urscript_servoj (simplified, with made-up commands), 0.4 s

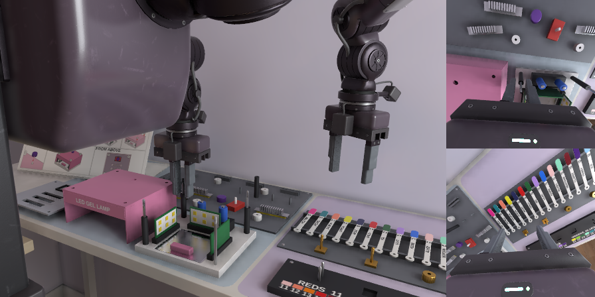R joints 114 45 -127 105 -66 11 -9, 475 -238 142, 0 1 -100, -41 -91 -1, 67. L joints 102 22 -123 119 -60 -3 8, 353 75 73, 0 -1 -100, 10 -99 1, 21. Torso joints 739. Base. Camera -236 -415 375, 81 53 -27, 55 -83 1
right: servoj([1.9864, 0.7887, -2.2195, 1.8310, -1.1578, 0.1889, -0.1561])
right: rq_move(99)
left: servoj([1.7765, 0.3908, -2.1451, 2.0689, -1.0403, -0.0608, 0.1380])
left: rq_move(207)
set_torso([0.739])
set_base([0.000, 0.000, 0.0000])

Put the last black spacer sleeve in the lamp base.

right: servoj([1.9799, 0.7851, -2.2215, 1.8239, -1.1529, 0.1878, -0.1590])
left: servoj([1.8894, 0.3859, -2.0486, 1.9958, -1.1243, 0.1248, 0.1606])
left: rq_move(195)
set_torso([0.741])
set_base([0.000, 0.000, 0.0002])
